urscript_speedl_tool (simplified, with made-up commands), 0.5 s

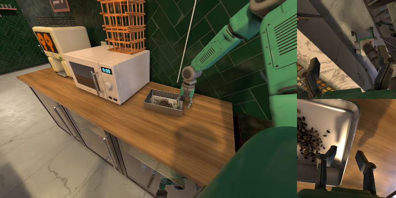R 220 437 532, 0 100 0, 94 0 -34, 46. L -467 213 83, 0 100 0, 81 0 59, 116. Base. Head -36 36. Camera 1429, 0 59 81, 100 0 0

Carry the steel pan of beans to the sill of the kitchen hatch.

right: speedl(in_tool([0.001, 0.000, 0.000, 0.00, 0.01, 0.00]), a=5)
right: rq_move(236)
left: speedl(in_tool([0.000, 0.000, 0.000, 0.00, 0.00, 0.00]), a=5)
left: rq_move(0)
set_base([0.000, 0.000, 0.000])
set_head([0.00, 0.00])
